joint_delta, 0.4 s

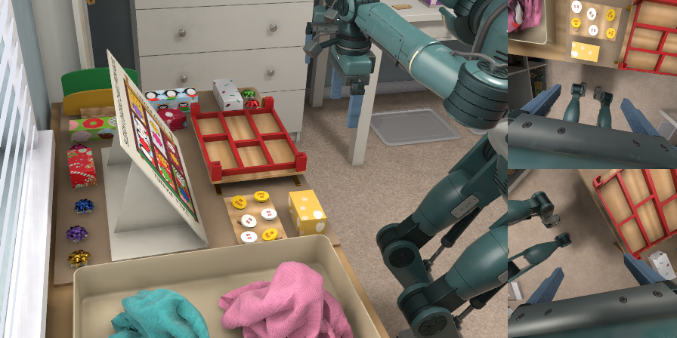R joints 112 51 -100 115 -74 91 -12, 399 -198 251, 0 1 -100, 97 -26 0, 110. L joints 101 23 -86 94 -79 98 -108, 446 56 264, 0 0 -100, 0 -100 0, 110. Torso joints 356. Base. Camera 796 1054 817, -14 -81 -56, -99 15 4

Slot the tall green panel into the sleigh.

R500501500500500500500500 L500500500500500500500500 B530450524
